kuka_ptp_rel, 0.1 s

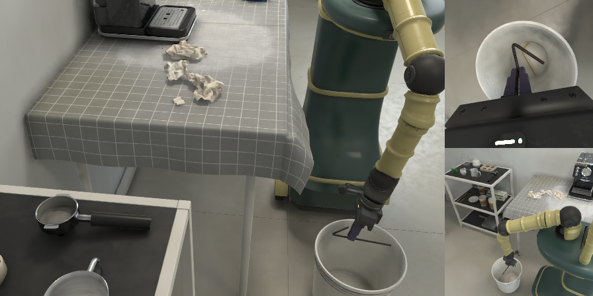R joints -12 108 -5 78 40 -14 73, 455 -5 306, 14 -22 -96, -98 13 -18, 5. Torso joints 577. Camera 1362 -315 1327, -78 -8 -62, -11 99 1

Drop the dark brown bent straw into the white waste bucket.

GRIP(0.0)
